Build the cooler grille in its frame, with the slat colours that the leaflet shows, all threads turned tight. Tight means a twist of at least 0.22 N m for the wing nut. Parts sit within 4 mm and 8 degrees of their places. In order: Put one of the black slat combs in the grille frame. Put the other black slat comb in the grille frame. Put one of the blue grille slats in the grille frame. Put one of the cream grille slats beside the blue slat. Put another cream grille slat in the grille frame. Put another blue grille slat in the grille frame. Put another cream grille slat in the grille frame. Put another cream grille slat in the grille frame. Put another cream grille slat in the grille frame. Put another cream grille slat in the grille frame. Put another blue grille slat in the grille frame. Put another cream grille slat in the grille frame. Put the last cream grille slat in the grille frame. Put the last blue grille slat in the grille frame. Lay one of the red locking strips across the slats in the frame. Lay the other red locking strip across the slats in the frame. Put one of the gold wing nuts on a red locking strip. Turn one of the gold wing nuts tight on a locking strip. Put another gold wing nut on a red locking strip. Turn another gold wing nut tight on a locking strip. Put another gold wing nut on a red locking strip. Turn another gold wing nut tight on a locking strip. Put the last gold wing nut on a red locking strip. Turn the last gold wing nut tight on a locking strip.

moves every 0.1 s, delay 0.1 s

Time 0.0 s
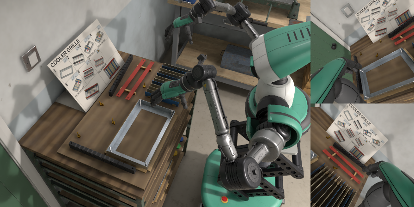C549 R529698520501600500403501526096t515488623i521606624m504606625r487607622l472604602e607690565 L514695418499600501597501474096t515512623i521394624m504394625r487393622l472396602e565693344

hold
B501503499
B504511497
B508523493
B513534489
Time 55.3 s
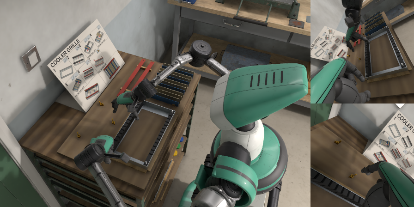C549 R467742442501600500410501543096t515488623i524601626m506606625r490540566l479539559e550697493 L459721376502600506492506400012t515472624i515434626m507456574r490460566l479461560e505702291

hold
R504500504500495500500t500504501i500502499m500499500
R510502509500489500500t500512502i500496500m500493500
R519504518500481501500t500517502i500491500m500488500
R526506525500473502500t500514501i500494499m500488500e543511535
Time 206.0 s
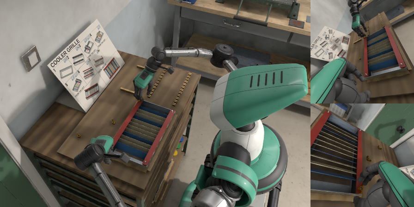C549 R488750474500600500431500428032t515523624i524570625m506570625r490540566l479539560e582718514 L459721376502600506492506400012t515472624i515434626m507456574r490460566l479461560e505702291

R492512506499490500500
R485506518499494500500
R481501524
R487499527501500500500
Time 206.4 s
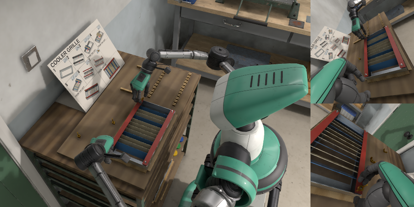C549 R484753478500600499438499421033t515523624i523570625m507571625r490540566l479539560e578719513 L459721376502600506492506400012t515472624i515434626m507456574r490460566l479461560e505702291

R498499525
R510497519
R517495512i499495500
R516491501500499500500i500494500
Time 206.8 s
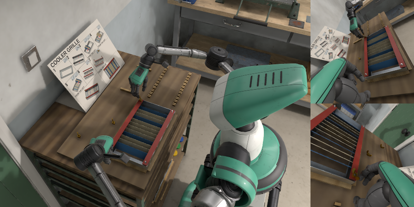C549 R483752487500600500438500421034t515523624i524574626m506570625r490540566l479539560e576719512 L459721376502600506492506400012t515472624i515434626m507456574r490460566l479461560e505702291

R510487490500497500500
R504489478500493500500i500497499e495495499
R502494471500490500500i500500499e492496498
R503503473500489500500i500502500
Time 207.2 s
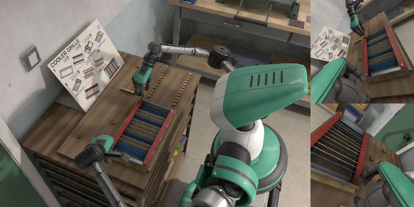C549 R487748482499600500443499418031t515523624i523568625m506570625r490540566l479539560e579718513 L459721376502600506492506400012t515472624i515434626m507456574r490460566l479461560e505702291

R505510481500489500500
R500513493500490500500
R491512503499490500500
R480506513
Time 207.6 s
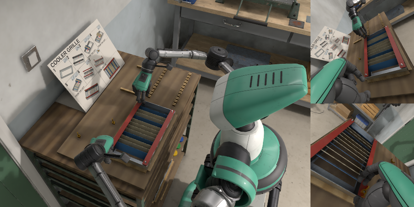C549 R487752475499600500457500410032t515523624i524570625m506570625r490540566l479539560e576719512 L459721376502600506492506400012t515472624i515434626m507456574r490460566l479461560e505702291

R475501518500497500500
R481498522
R492499523
R505497522
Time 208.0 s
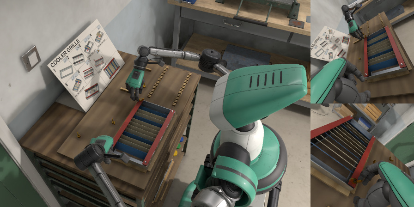C549 R479753482500600499461499408034t515523624i524574626m506570625r490540566l479539560e567720508 L459721376502600506492506400012t515472624i515434626m507456574r490460566l479461560e505702291

R513496518i499495499
R512497510
R506499503i500494499
Ri500497500
